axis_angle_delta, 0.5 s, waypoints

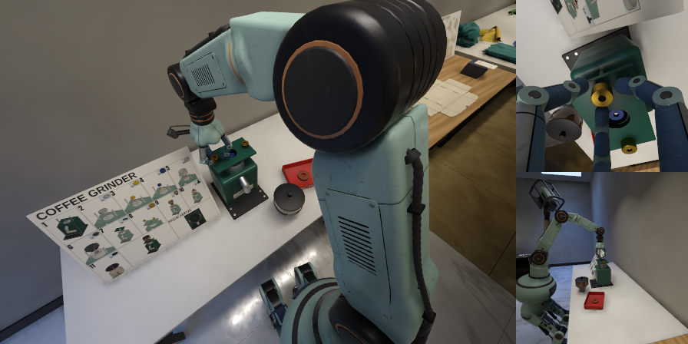R 467 163 997, 0 0 -100, 77 -64 0, 34, tips 0 -25 147, 22 13 146, -22 12 147. Base. Head -22 53. Camera 44 182 1452, 55 -22 -80, -37 -93 0

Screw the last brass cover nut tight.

position: 0.0 0.0 0.0; rotation: 0.00 0.00 1.00 68.4; gripper: 3.4; thumb: 0.0 0.0 0.0; index: 0.0 0.0 0.0; middle: 0.0 0.0 0.0
base: 0.0 0.0 0.0
head: 0.4 0.0
